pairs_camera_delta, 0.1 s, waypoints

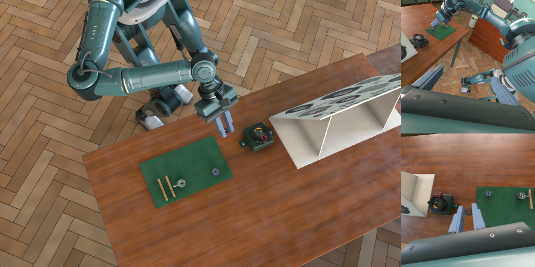R 73 -10 1047, 32 76 57, -77 55 -31, 18. L 216 -471 1086, -71 66 26, -65 -75 11, 110. Base. Camera 1918, 5 -42 -91

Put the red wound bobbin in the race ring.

R: position x=+26 y=-10 z=+7 rotation rx=+0.3 ry=+0.0 rz=-0.9 grip=-4 | L: position x=+0 y=+0 z=+0 | base forward=+0 left=+0 turn_left=+0.0
